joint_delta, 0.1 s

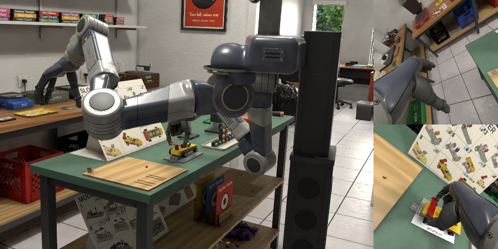R joints 78 11 -59 129 15 -95 0, 400 -286 69, 4 3 -100, 99 -15 3, 29, tips 15 17 124, 15 77 125, 7 45 63, -10 43 56, -22 42 51. L joints 32 84 -52 86 52 -99 37, 585 176 276, 0 0 -100, -100 0 0, 96, tips 15 12 123, 21 -106 124, 4 -106 125, -13 -107 122, -28 -104 102. Torso joints 588. Base. Camera -181 1237 499, 33 -92 -21, -94 -34 4

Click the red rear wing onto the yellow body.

R500486490502474504490484t502525495i503476495m500500500r500500500l500499501 B500500500
